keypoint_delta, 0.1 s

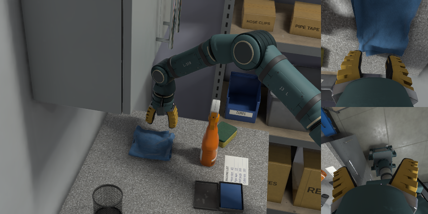R 714 810 1202, 0 100 0, 95 0 -31, 87. L 52 994 1292, -1 100 0, -96 -1 26, 53. Camera 1058, 3 59 81, 100 -5 0

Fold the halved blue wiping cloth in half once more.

R500500500 L481502503512499508477502500
